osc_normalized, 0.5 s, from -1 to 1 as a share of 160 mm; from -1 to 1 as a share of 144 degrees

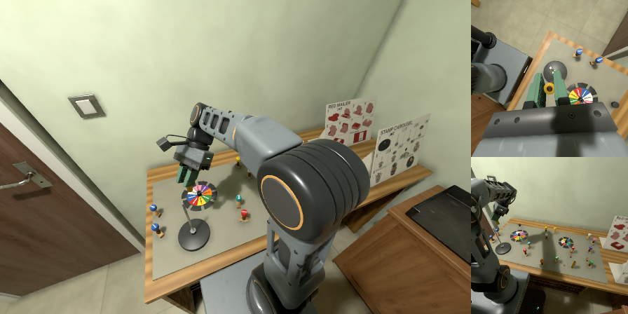R 360 157 308, -38 51 -77, 80 60 0, 17. Base. Camera 18 136 674, 70 -27 -66, -37 -93 0

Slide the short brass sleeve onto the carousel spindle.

[-0.050, 0.069, -0.011, 0.002, -0.001, -0.002, 0.99, 0.000, 0.000, 0.000]
